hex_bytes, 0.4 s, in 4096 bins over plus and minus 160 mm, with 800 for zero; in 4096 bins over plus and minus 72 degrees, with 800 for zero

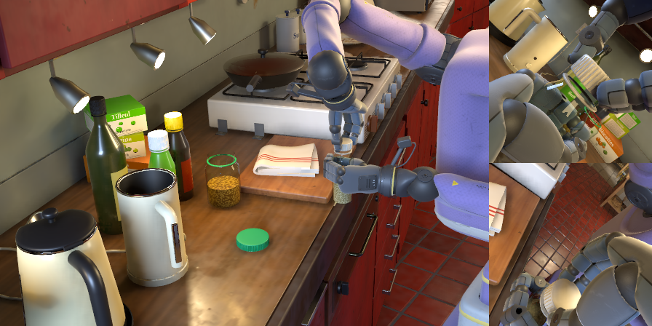R 179 476 1106, 0 100 0, 61 0 79, 28, tips 17 18 105, 26 61 106, 7 61 106. L 152 536 1138, -58 -1 82, 82 0 58, 0, tips 17 -28 102, 26 -35 102, 7 -35 102. Camera 666, -2 42 91, 100 5 0

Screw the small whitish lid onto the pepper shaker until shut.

8028028017F7807BE8D778008008008008008008008008008008007FF800800800FFF800800800800800800800800800
